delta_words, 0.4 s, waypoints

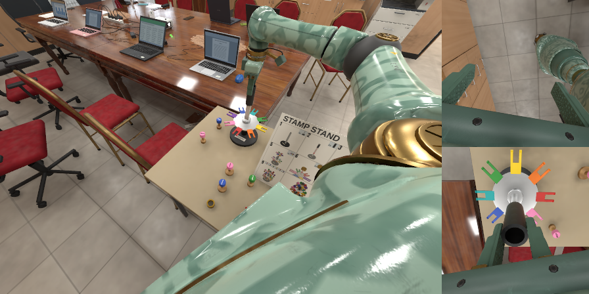R 120 360 565, 0 100 1, -36 1 -93, 31. L -476 111 -275, 0 100 0, 80 0 60, 110. Base. Head -37 53. Camera 1424, 0 79 61, 100 0 0

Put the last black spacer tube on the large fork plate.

R down 73 tipaway 0 close 10 L right 0 B500500500
